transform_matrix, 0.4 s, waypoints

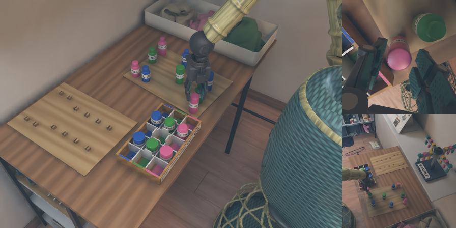R 526 25 913, 1 0 -100, -65 -76 0, 46. Camera 58 753 1726, 42 -53 -74, -76 -65 3
matrix: 0.763 -0.646 0.006 0.526 -0.646 -0.763 0.001 0.025 0.004 -0.005 -1.000 0.913; gripper: 0.046

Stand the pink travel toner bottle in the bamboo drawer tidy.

matrix: 0.763 -0.647 0.006 0.527 -0.647 -0.763 0.001 0.024 0.004 -0.005 -1.000 0.896
